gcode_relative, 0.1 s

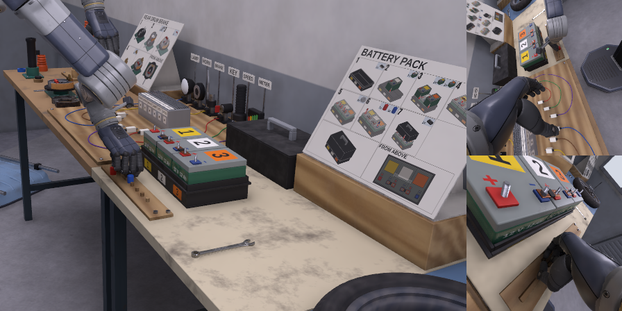R 385 -77 3, 0 1 -100, 37 -93 -1, 0, tips 18 35 105, 19 57 107, 6 44 73, -10 40 65, -21 39 59. L 420 270 251, -7 25 -97, -25 93 26, 85, tips 15 3 124, 21 -97 125, 4 -97 125, -12 -98 122, -27 -94 107. Base. Camera -91 -1344 534, 50 80 -32, 86 -51 6

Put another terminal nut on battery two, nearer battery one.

T1 G91 G1 X0.0 Y-0.2 Z2.0 A0.0 B0.0 C0.0 S0.0
T1 M100 (middle) 0.0 0.1 -1.4
T1 M100 (ring) 0.0 0.0 -1.3
T2 G91 G1 X0.0 Y0.0 Z0.0 A0.0 B0.0 C0.0 S85.2
